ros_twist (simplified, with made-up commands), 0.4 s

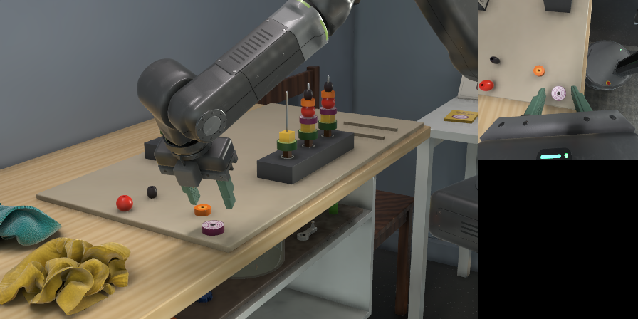R 305 502 71, 24 -43 -87, -87 -50 0, 51. Base. Camera -524 1080 461, 75 -58 -31, -62 -79 -3

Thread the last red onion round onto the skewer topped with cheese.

twist: {linear: {x: 0.002, y: -0.001, z: -0.077}, angular: {x: 0.00, y: -0.01, z: 0.00}}
gripper: {position: 0.049}
cmd_vel: {linear: {x: 0.000, y: 0.000}, angular: {z: 0.000}}
